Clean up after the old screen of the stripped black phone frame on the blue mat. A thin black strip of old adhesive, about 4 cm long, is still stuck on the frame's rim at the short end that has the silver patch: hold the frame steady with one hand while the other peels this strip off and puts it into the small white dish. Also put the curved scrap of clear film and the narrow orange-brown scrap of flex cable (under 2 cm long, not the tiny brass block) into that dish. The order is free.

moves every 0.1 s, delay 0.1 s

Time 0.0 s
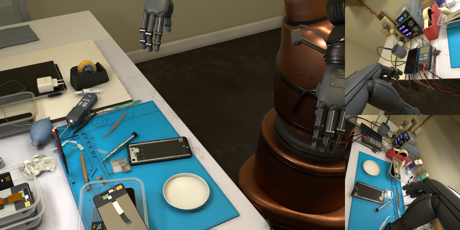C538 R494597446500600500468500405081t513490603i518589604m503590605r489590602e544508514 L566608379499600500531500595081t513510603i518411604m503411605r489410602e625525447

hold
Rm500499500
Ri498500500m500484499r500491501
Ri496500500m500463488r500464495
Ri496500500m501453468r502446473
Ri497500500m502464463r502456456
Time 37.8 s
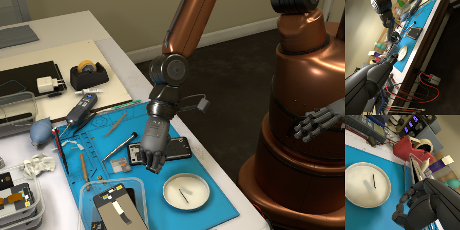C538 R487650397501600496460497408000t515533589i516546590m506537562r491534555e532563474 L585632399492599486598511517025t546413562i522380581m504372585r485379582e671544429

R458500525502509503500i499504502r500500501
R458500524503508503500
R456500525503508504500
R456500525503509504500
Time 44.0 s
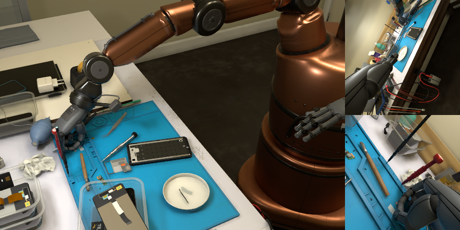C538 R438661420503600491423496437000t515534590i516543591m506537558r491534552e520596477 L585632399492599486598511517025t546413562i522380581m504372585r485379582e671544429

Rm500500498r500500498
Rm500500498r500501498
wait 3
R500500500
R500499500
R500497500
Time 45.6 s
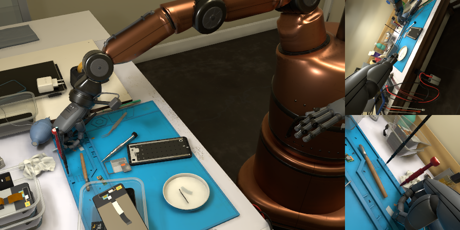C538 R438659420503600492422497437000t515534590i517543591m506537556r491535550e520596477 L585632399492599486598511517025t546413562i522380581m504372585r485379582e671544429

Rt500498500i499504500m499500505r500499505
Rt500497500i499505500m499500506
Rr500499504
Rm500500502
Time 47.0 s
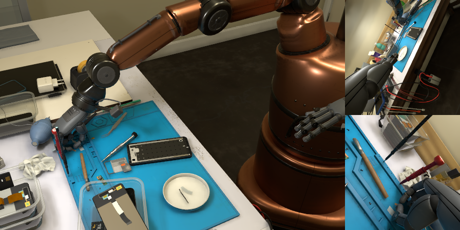C538 R438660420498600497415497447000t515531590i516548591m505537562r491534556e523592471 L585632399492599486598511517025t546413562i522380581m504372585r485379582e671544429

R500502500
R500502500500501500500
R500502500500502500500i500500501
R499502499499503500500
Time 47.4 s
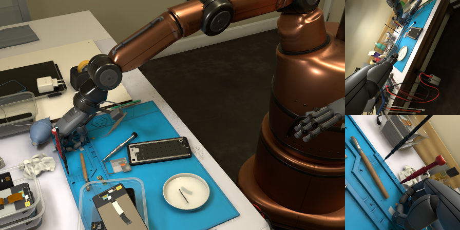C538 R438661420497600498414496449000t514531590i516548591m505537562r491534556e524593471 L585632399492599486598511517025t546413562i522380581m504372585r485379582e671544429

R498502498499504499500i499501501
R499502499499504499500
R499502499
R499502500500500499500i499504502
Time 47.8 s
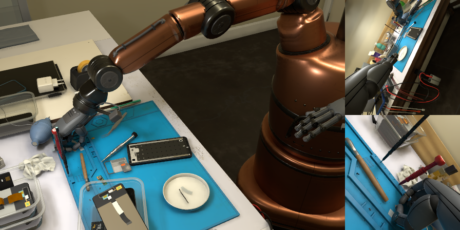C538 R437660419497600496412495453000t514531590i516546591m505536562r491534556e524594470 L585632399492599486598511517025t546413562i522380581m504372585r485379582e671544429

R500502501499497498500
R501503501499495497500i499504502
R501503501499495497500
R501503501499495497500
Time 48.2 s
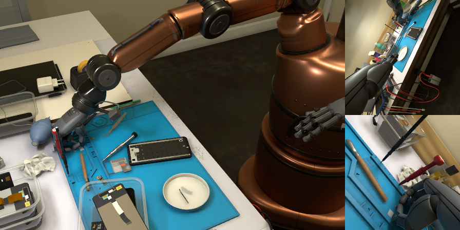C538 R437660419499600495414497449000t514531590i515547591m505537562r491534556e522596473 L585632399492599486598511517025t546413562i522380581m504372585r485379582e671544429

R501503501499496497500
hold
R501503501500499499500
hold
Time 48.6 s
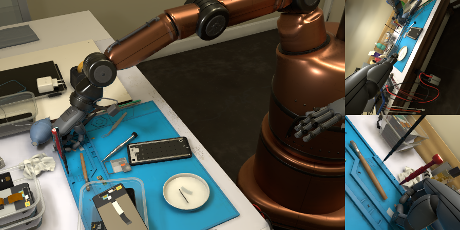C538 R437660420502600493416498445000t514531590i515548592m505537562r491534556e521597474 L585632399492599486598511517025t546413562i522380581m504372585r485379582e671544429

R501503500
hold
R501503500500499499500
R502503500500497499500
R502502500500495499500
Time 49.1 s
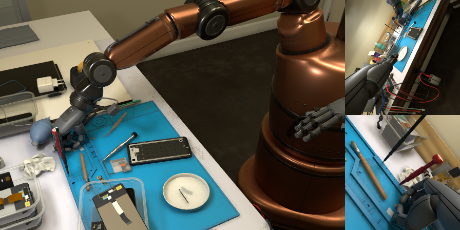C538 R437660420502600493417498444000t514531590i515548592m505537562r491534556e521597475 L585632399492599486598511517025t546413562i522380581m504372585r485379582e671544429

R503501500500493499500
R504501500500492500500
R504501501500492500500
R503501501501494500500
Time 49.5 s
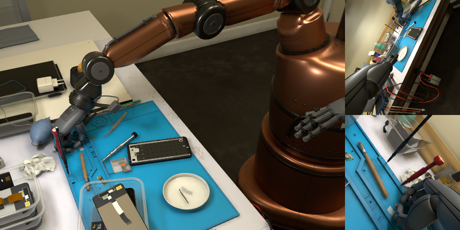C538 R438660420503600493423498436000t514531590i515550593m505537562r491534556e520597476 L585632399492599486598511517025t546413562i522380581m504372585r485379582e671544429

R501501501501496500500i500499500
R500502500
hold
Ri500499499
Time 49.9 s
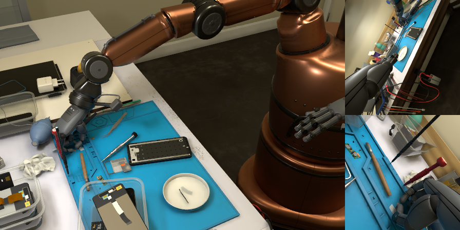C538 R439661420503600494426498432000t514531590i515550592m505537562r491534556e520599477 L585632399492599486598511517025t546413562i522380581m504372585r485379582e671544429

hold
Ri500498499
Ri500499500
R500502500
R500502500499500500500t500504501i501495500
hold
